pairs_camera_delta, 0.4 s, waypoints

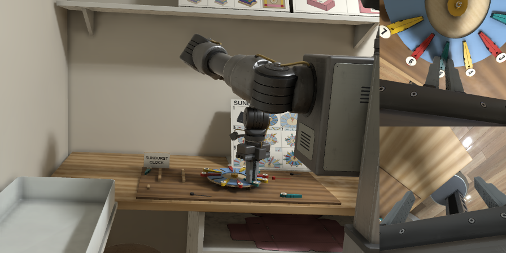R 719 -3 1434, -5 98 18, 89 13 -43, 110. L 209 176 1474, -4 98 19, 83 -7 55, 12. Camera 488, 5 -98 -19

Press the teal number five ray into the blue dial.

R: position x=+0 y=+0 z=+0 | L: position x=+0 y=+1 z=+0 grip=+11
